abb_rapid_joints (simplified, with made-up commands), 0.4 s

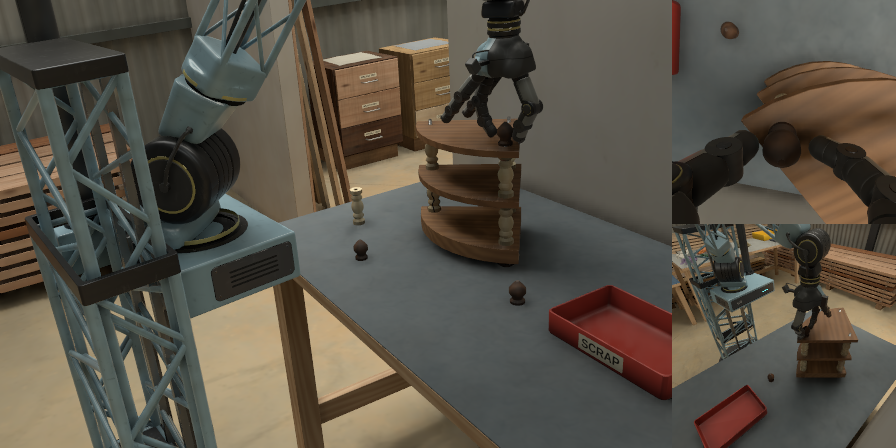R joints 49 30 53 105 -28 59 -78, 670 -89 294, 0 0 -100, -7 100 0, 42, tips 0 -34 176, 30 124 158, 0 32 178, -30 121 160. Torso joints 475. Base. Camera -301 -1013 684, 48 78 -39, 82 -56 -10
MoveAbsJ [48.8,30.1,53.4,105.0,-28.1,59.3,-77.9], v10, fine, tool0;
g_MoveTo 42.4;
Set_thumb [0.0,-33.9,175.8];
Set_index [30.3,124.1,157.5];
Set_middle [0.0,31.8,177.7];
Set_ring [-30.3,121.3,160.1];
Set_torso [474.8];
Set_base [0.0,0.0,0.0];

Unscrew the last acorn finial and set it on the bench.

MoveAbsJ [41.8,26.3,42.9,104.8,-21.0,57.2,-38.6], v150, fine, tool0;
g_MoveTo 42.2;
Set_thumb [0.0,-34.2,175.7];
Set_index [30.3,124.8,156.8];
Set_middle [0.0,32.0,177.6];
Set_ring [-30.3,124.3,157.6];
Set_torso [473.8];
